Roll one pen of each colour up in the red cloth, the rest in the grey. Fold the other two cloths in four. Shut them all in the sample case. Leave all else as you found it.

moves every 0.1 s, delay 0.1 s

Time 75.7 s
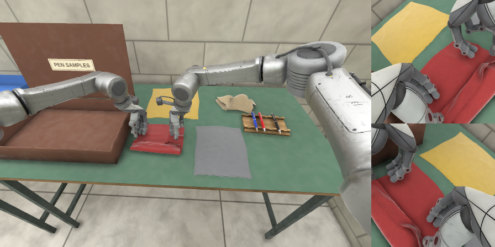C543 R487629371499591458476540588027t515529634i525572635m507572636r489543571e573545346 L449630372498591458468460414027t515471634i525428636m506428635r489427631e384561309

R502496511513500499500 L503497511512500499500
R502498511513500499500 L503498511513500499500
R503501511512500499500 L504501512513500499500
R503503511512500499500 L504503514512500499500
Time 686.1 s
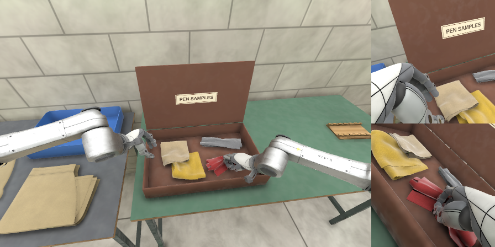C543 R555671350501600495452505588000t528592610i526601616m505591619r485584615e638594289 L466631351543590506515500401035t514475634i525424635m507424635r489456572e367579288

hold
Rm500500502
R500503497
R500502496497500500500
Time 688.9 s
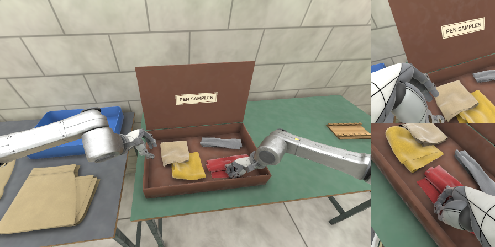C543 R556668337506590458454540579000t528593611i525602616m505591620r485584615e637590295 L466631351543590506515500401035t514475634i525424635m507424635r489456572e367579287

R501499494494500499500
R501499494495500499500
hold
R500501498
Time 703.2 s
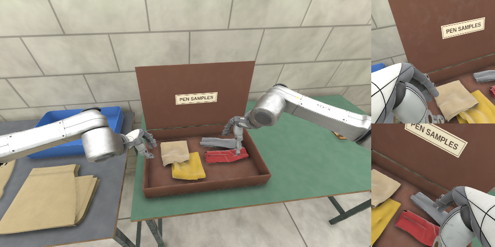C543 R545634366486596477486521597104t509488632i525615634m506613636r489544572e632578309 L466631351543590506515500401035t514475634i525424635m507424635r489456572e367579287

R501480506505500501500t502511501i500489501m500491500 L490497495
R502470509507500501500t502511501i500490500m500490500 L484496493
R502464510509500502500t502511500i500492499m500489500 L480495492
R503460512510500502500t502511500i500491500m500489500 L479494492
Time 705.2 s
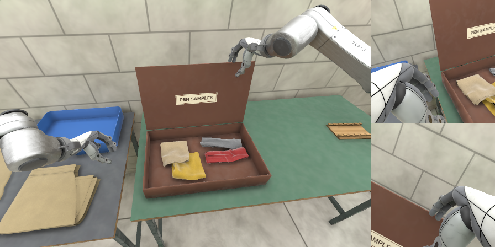C543 R544570411474591531486464592059t512513634i525589636m507589635r489544571e626560320 L432621338543590507515500401035t514475634i525424635m507424635r489456572e349555256

R497501530
R497502522
R498502515501501500500
R500502507
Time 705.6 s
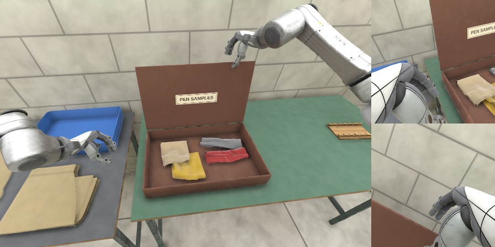C543 R543569424474591532486464592059t512513634i525589636m507589635r489544571e618560326 L432621338543590506515500401035t514475634i525424635m507424635r489456572e349555255

hold
hold
hold
R499504500t501504500i500497500m500497500
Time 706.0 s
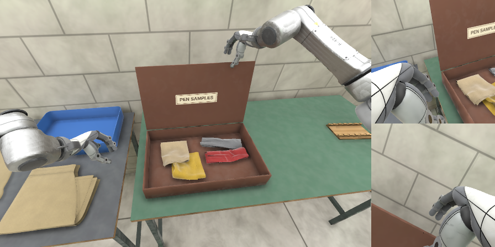C543 R542570426474591533486463592059t512513634i525589636m507589635r489544571e617561327 L432621338543590506515500401035t514475634i525424635m507424635r489456572e349555255

R498507500t501507500i500493500m500493500
R498509500t502510500i500490500m500490500
R499509500t501504500i500495500m500495500
R499509500t501503500i500495500m500495500
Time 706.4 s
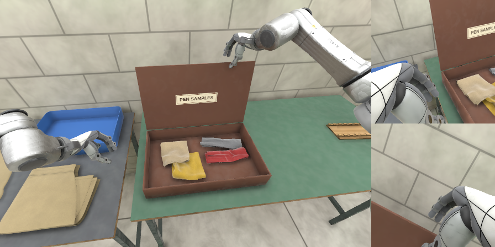C543 R542572426474591533486463592046t514520634i525582636m507582635r489544571e617562327 L432621338543590506515500401035t514475634i525424635m507424635r489456572e349555255

R498509500t500503500i500497500
R498510501t500502500m500499500
R498510501t501509499i500494499m499496499r500500498
R499509500t500501500i500499500m500499500r500500501
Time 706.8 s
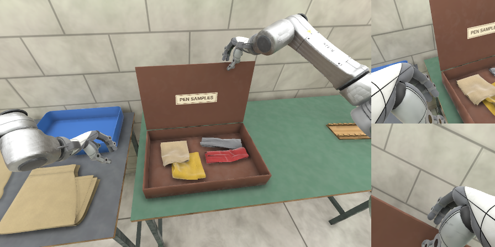C543 R541576427474591533486463592038t514524634i525577636m507578635r489544571e616563327 L432621338543590506515500401035t514475634i525424635m507424635r489456572e349555255

R499508500r500500501
Rr500500501
R500502499i500501500
hold
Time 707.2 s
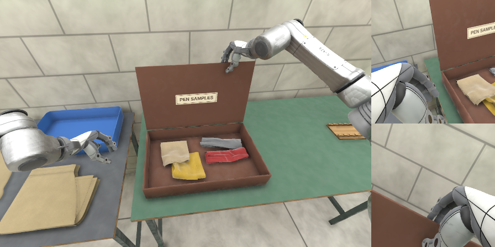C543 R540579428474591533487463592035t514525634i525576636m507576635r489544572e616565327 L432621338543590506515500401035t514475634i525424635m507424635r489456572e349555255

hold
R500499497
R501499494
R501499492501500500500
R501499489
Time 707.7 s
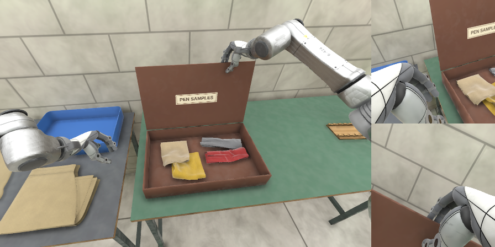C543 R541579427474591533487463592035t514525634i525576636m507576635r489544571e617565327 L432621338544590506515500401035t514475634i525424635m507424635r489456572e349555255

R502498486501500501500
R502498484501499501500
R502498482501499501500e510503491
R503498482502499501500e510505490
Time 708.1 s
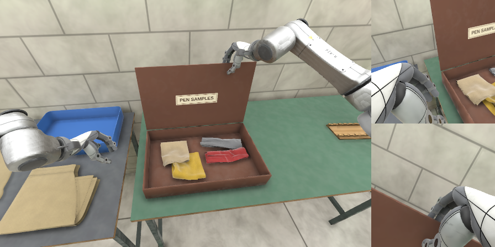C543 R541578422473590534487461591036t514525634i526577636m507577635r489544571e620565324 L432621338544590506515500401035t514475634i525424635m507424635r489456572e349555255

R502497482502499502500e511502489
R502496483502500502500i500498499e510499490
R502497483502500502500
R502497483
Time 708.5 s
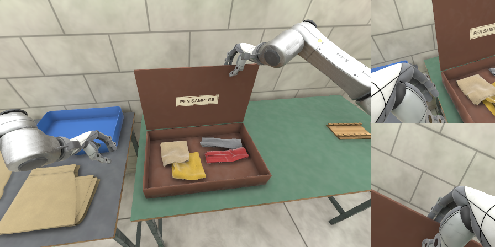C543 R542576415471588537487458590036t514525634i525577636m507577635r489544571e625565320 L432621338543590506515500401035t514475634i525424635m507424635r489456572e349555255

R503498484501499501500
R502498484502499501500
R502499483502499502500
R502500483502499502500
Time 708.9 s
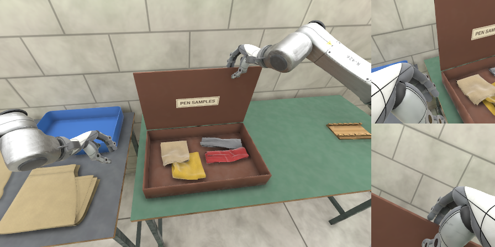C543 R543575409469587539487456589035t514525634i526576635m507577635r489544571e630565315 L432621338544590506515500401035t514475634i525424635m507424635r489456572e349555255

R503502482502499501500i500501500
R502503481502499501500i500501501
R502504482
R501504485
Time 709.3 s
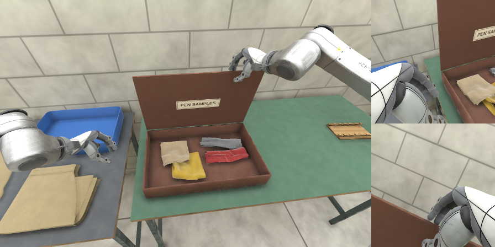C543 R544575402467585541487453587036t514525634i526577635m507577635r489544571e634565310 L432621338544590506515500401035t514475634i525424635m507424635r489456572e349555256

R501503491
R501501497500500501500
hold
hold
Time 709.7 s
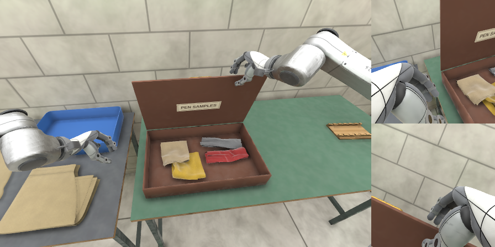C543 R545576398466584541487452587036t514525634i526577636m507577635r489544571e636565307 L432621338544590506515500401035t514475634i525424635m507424635r489456572e349555256

hold
R500502494501500500500t500501500
R501504488
R502505482502499501500
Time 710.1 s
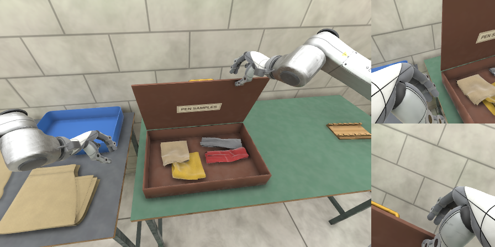C543 R545577397465584542488452587036t514524634i526577636m507577635r489544571e637565307 L432621338543590506515500401035t514475634i525424635m507424635r489456572e349555256

R503506478
R503509475502499501500
R503512473502499502500t500501500 L500500499
R503513471503499502500
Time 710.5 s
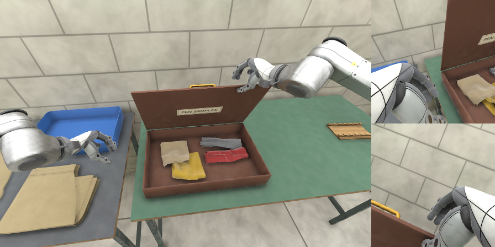C543 R546579389464583543487449585036t514524634i526577636m507577635r489544571e641564300 L432621338544590506515500401035t514475634i525424635m507424635r489456572e349555256

R504515470503499502500
R504517470503499502500t500502500
R503518471502499502500
R503519473502499502500e508510476
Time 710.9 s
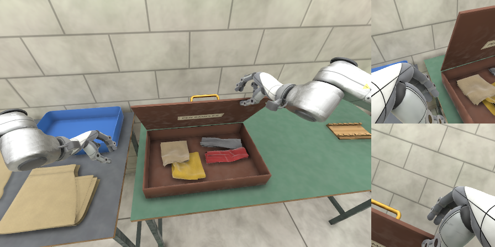C543 R548585377461579547488445583037t514524634i526577636m507577635r489544571e647565289 L432621338544590506515500401035t514475634i525424635m507424635r489456572e349555256

R503520473503498502500e506516474
R503521474503498502500t501503499e504526472
R503522475503499502500e501539469
R503524476503499501500e498546466
